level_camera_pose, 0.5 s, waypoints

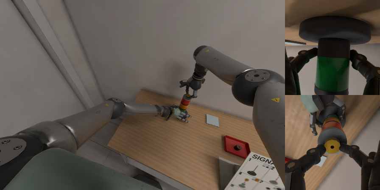R 320 544 499, 0 100 1, -17 -1 99, 22, tips 0 -21 144, 23 89 140, 0 19 146, -23 77 145. L 314 734 495, 73 55 39, -47 0 88, 51, tips 0 37 145, 23 -90 140, 0 -32 146, -23 -78 145. Base. Camera 777, 0 74 68, 100 0 0
R580636375500600501483499599022t500500500i500500500m500500500r500500500 L578684374573555539453500588051t500500500i500500500m500500500r500500500 B500500500

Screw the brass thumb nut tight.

R579636374500600501584499554008t500507498m500488496 L579684374573555539453500588036t500480495m500531489r500499500
